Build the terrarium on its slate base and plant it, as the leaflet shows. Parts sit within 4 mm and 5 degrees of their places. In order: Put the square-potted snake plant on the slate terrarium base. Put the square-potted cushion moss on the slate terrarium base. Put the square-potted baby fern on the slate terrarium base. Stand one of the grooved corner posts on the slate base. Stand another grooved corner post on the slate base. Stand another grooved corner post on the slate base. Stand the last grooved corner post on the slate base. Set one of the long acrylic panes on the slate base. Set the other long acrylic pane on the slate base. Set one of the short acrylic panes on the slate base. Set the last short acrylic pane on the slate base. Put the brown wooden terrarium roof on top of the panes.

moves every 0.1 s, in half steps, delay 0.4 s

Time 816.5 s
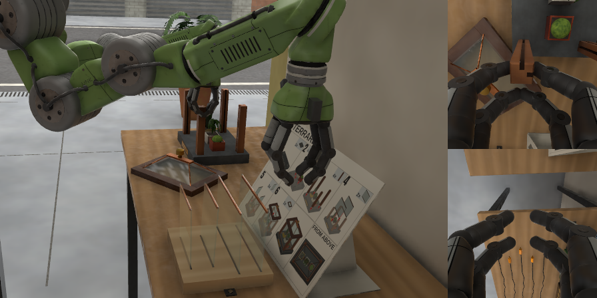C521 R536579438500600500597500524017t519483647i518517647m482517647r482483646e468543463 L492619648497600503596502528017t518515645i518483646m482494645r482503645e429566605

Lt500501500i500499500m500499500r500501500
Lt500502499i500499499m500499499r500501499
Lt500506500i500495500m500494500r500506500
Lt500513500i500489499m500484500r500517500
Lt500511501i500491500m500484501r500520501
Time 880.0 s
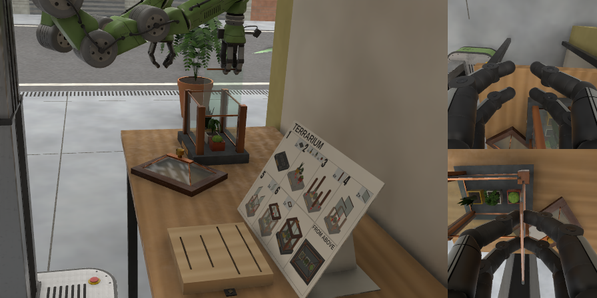C521 R513589658499600504529504404000t519494646i518506646m482506646r482494646e451549617 L445604759500600500596500528017t518516646i518484646m482484647r482517647e396566704

R496564498
R496550498
R498538496
R498530496t500530480
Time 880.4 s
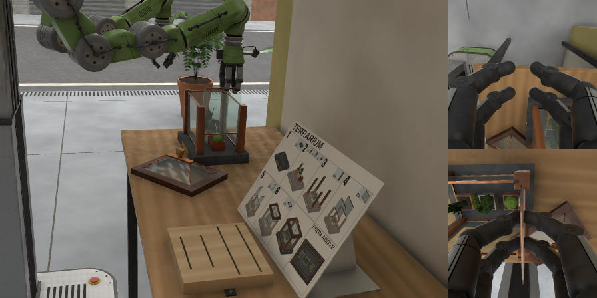C521 R513605658499600504529504404000t519494646i518506646m482506646r482494646e450560616 L444604759500600500596500528017t518516646i518484646m482484647r482517647e396566704

R498526496
R498522498
R496514498
hold
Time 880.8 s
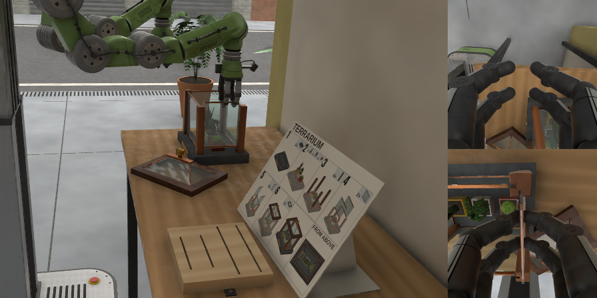C521 R513615658499600504529504404000t519494646i518506646m482506646r482494646e449566615 L445604759500600500596500528017t518516646i518484646m482484647r482517647e396566704

hold
hold
R498500496t500516491i500475485m500477487r500523487
Rt499500500i500499500m500499500r500501500
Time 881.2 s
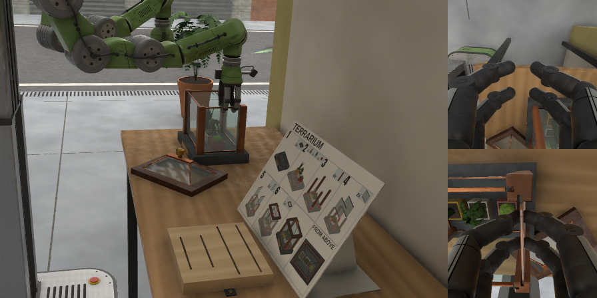C521 R513618659499600504529504404000t519494646i518506646m482506646r482494646e448568615 L445604759500600500596500528017t518516646i518484646m482484647r482517647e396566704

R498500496500500500500t500499500i500501500m500501500r500499500
Rt500499500i500501500m500501500r500499500
Rt500499499i500501499m500501499r500499499
Rt500498499i500502499m500502499r500498499
Rt500491500i500510500m500509500r500492500
Rt500484500i500516500m500515500r500484500
Rt500482501i500518500m500518501r500482501
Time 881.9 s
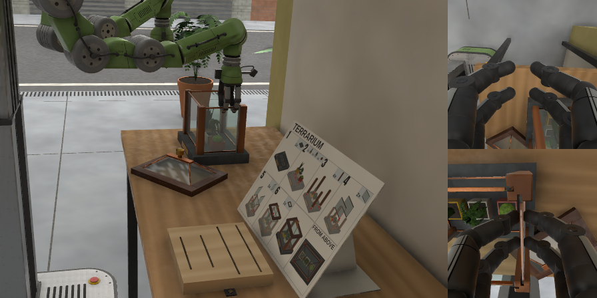C521 R513618658499600504529504404001t519491647i518508647m482508646r482491647e448568615 L444604759500600500596500528017t518516646i518484646m482484647r482517647e396566704

Rt500487500i500514500m500515500r500485500
hold
Rm500505500
Ri500502500r500499500
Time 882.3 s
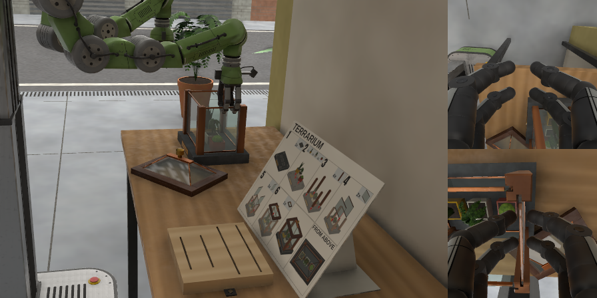C521 R513618658499600504529504404023t519480646i518519647m482518646r482481646e448568615 L445604759500600500596500528017t518516646i518484646m482484647r482517647e396566704

hold
R498486498
R498462498
R490436490500506500500
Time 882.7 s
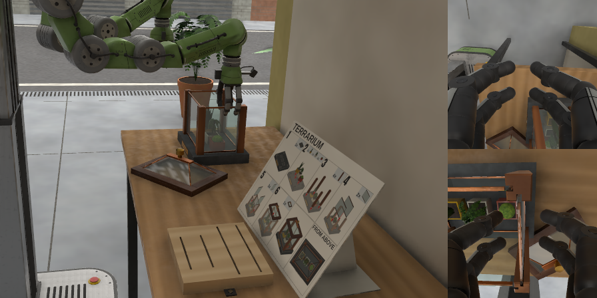C521 R513618658499600504529504404043t519470646i518530647m482530646r482470646e448568615 L444604759500600500596500528017t518516646i518484646m482484647r482517647e396566704

R474418476500516500500
R455434455498530500500
R433472435498546502500
R417506421496556504500
R413518415496560504500
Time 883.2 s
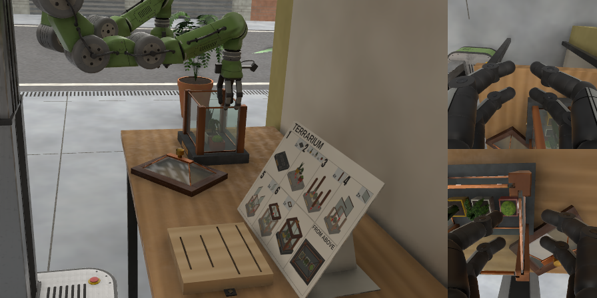C521 R512609657500600504526504404044t519470646i518530647m482530646r482470646e447563614 L445604759500600500596500528017t518516646i518484646m482484647r482517647e396566704

R413520415496560504500
R413522417496560504500e417522443
R419534423496558504500
R429554431496552504500
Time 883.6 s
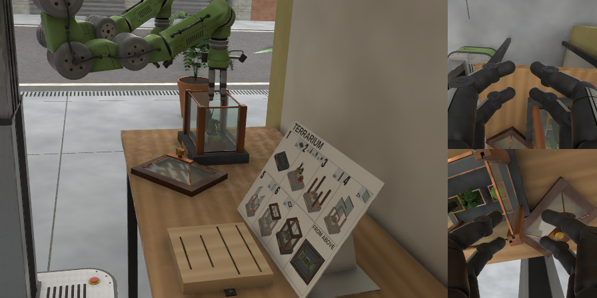C521 R498604644501600503494503400044t519470646i518530647m482530646r482470646e432569604 L444604759500600500596500528017t518516646i518484646m482484647r482517647e396566705

R447578447496538504500
R468596468496522502500
R484596484498510502500e476554488
R494576494
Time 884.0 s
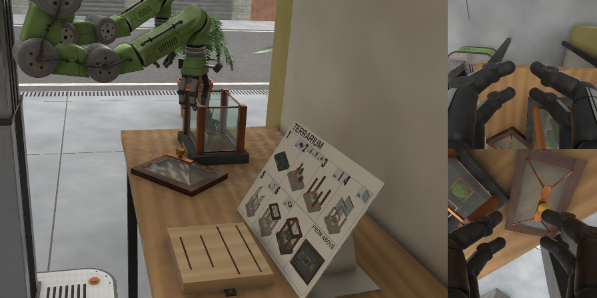C521 R481610628501600502454502411044t519470646i518530647m482530646r482470646e415576592 L444604759500600500596500528017t518516646i518484646m482484647r482517647e396566705

R496548496
R496520498
R496504498
hold
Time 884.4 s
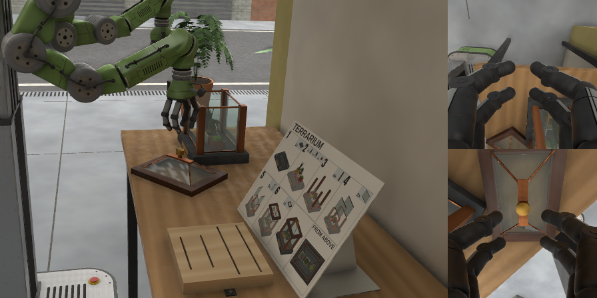C521 R476628622500600500442500419044t519470646i518530647m482530646r482470646e409588589 L445604759500600500596500528017t518516646i518484646m482484647r482517647e396566705

hold
R500514498
R502532498
R502548498
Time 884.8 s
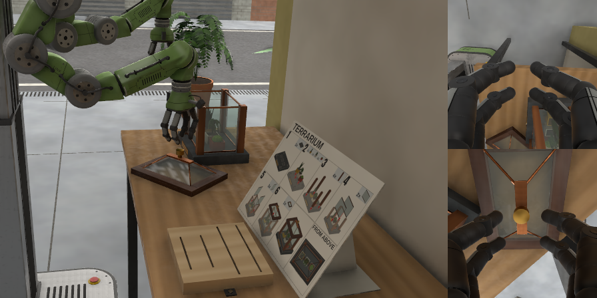C521 R475632622500600500441500419044t519470646i518530647m482530646r482470646e409589589 L444604759500600500596500528017t518516646i518484646m482484647r482517647e396566705

R500554498
R498550498
R498540498
R498530498
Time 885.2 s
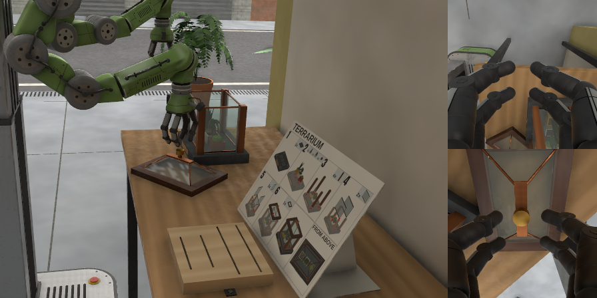C521 R476637622500600500442500419044t519470646i518530647m482530646r482470646e408592589 L445604759500600500596500528017t518516646i518484646m482484647r482517647e396566705

R498524498
hold
R498504498
hold
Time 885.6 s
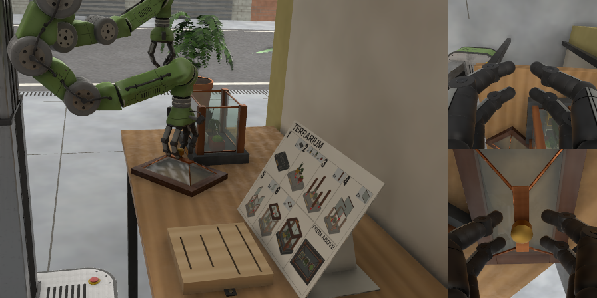C521 R476647622500600500441500419044t519470646i518530647m482530646r482470646e408596588 L444604759500600500596500528017t518516646i518484646m482484647r482517647e396566705

hold
Rt500504500i500495500m500495500r500504500
hold
Rt500504500i500495500r500504500
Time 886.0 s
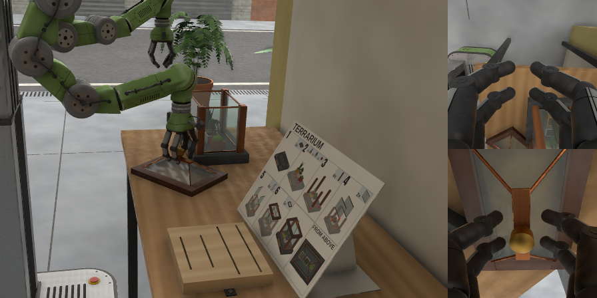C521 R476649622500600500442500419044t519470646i518530647m482530646r482470646e407596588 L444604759500600500596500528017t518516646i518484646m482484647r482517647e396566705

Rt500504500i500495500m500496500r500504500
Rt500504500i500495500m500496500r500504500
Rt500504500i500495500m500496500r500504500
Rt500504500i500495500m500496500r500504500
Rt500504500i500495500m500496500r500504500
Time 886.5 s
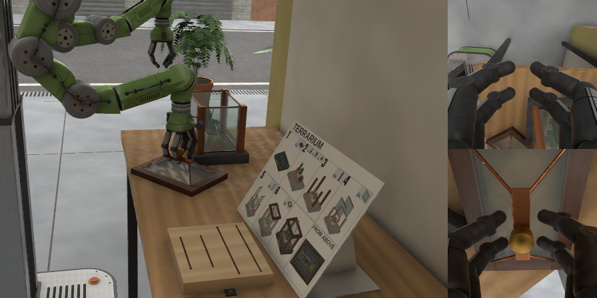C521 R476649622500600500442500419034t519475646i518525647m482525646r482474646e407596588 L445604759500600500596500528017t518516646i518484646m482484647r482517647e396566705

Rt500504500i500495500m500496500r500504500
Rt500504500i500495500m500496500r500504500
Rt500504500i500495500m500496500r500504500
Rt500499500i500499500m500496500r500504500
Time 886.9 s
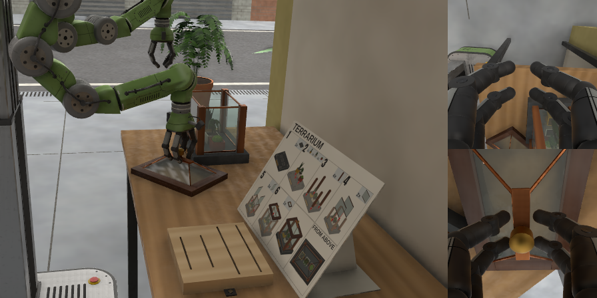C521 R476649622500600500442500419023t519480646i518519647m482520646r482479646e407596588 L444604759500600500596500528017t518516646i518484646m482484647r482517647e396566705

Rm500496500r500499500
Rt500506498i500490497m500493498r500507498
Rt500519492i500473487m500476488r500525488
Rt500530485i500459474m500462476r500540476
R498486500t500532482i500456469m500458471r500543471
R498464500r500542472
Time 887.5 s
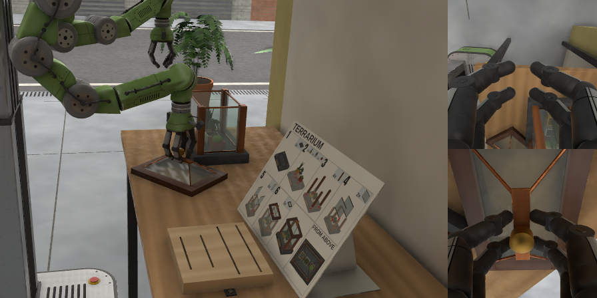C521 R476649622500600500441500419018t519482646i518516647m482516647r482482646e407596588 L444604759500600500596500528017t518516646i518484646m482484647r482517647e396566705

R502442494500502500500t500523486i500462473m500464475r500537475
R514416486500504500500t500514491r500540472
R528404470500506500500
R543410453500510500500
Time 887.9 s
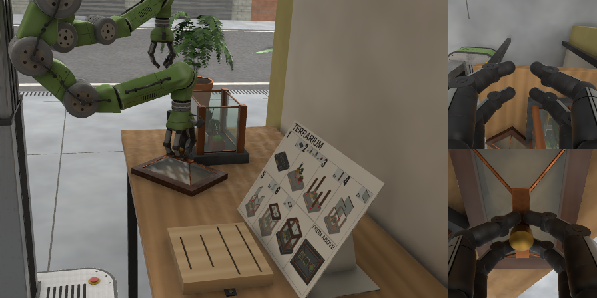C521 R476646622500600500441500419000t519499640i518507644m482508644r482486646e407595588 L444604759500600500596500528017t518516646i518484646m482484647r482517647e396566705

R557424441498512500500
R567436433498514500500
R571436439500516500500
R571428453500518500500r500541471
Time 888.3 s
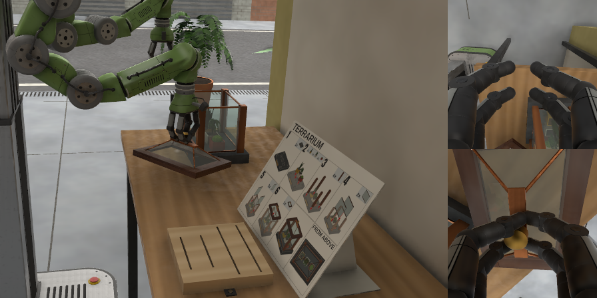C521 R481629617500600500438500422000t519498640i518507644m482508643r482486646e412587589 L444604759500600500596500528017t518516646i518484646m482484647r482517647e396566705

R566418481500516498500
R558410511498516498500
R546408537498514498500
R535410556500512498500
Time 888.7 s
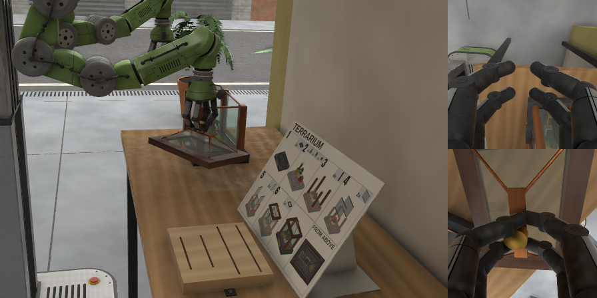C521 R496616605499600500430500429000t519498640i518507644m482508643r482485646e424577589 L445604759500600500596500528017t518516646i518484646m482484647r482517647e396566705

R525418570500512498500
R517424582500514498500
R509434590500514498500
R501444594502516500500
